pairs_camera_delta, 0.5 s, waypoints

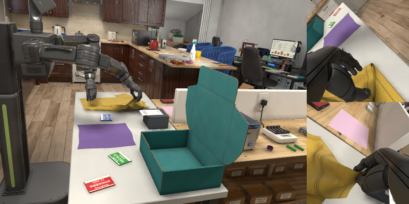R -109 -15 1367, -11 92 37, 98 5 17, 0, tips 10 48 98, 20 49 106, 1 51 106, -10 42 102, -24 44 92. L -399 -24 1425, -9 95 31, -32 -32 89, 35, tips 12 -16 105, 18 -64 106, 3 -63 105, -10 -64 102, -23 -65 92. Base. Camera 1302, 9 -95 -31

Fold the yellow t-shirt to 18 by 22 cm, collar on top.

R: position x=+0 y=-1 z=+1 thumb thumb_x=+8 thumb_y=+22 thumb_z=-17 index index_x=-4 index_y=-24 index_z=-12 middle middle_x=+2 middle_y=-14 middle_z=-7 ring ring_x=+0 ring_y=+0 ring_z=+0 little little_x=+0 little_y=+0 little_z=+0 | L: position x=-1 y=+0 z=+1 grip=-1 thumb thumb_x=+0 thumb_y=+0 thumb_z=+0 index index_x=+0 index_y=+0 index_z=+0 middle middle_x=+0 middle_y=+0 middle_z=+0 ring ring_x=+0 ring_y=+1 ring_z=+0 little little_x=+0 little_y=+0 little_z=+0 | base forward=+0 left=+0 turn_left=+0.0
